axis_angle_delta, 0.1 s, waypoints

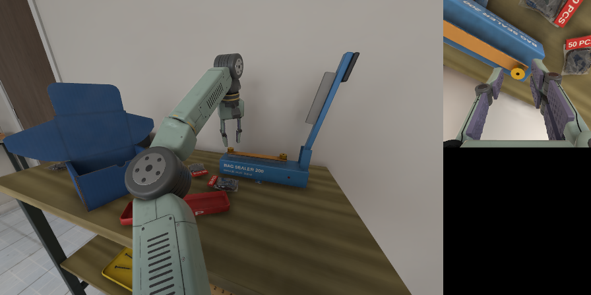R 794 63 1220, 21 -4 -98, -32 94 -11, 39. Base. Camera 248 15 1386, 93 15 -35, 16 -99 0

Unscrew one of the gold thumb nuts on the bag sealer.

position: 2.0 0.4 -0.8; rotation: 0.06 0.31 -0.95 7.6
base: 0.0 0.0 0.0
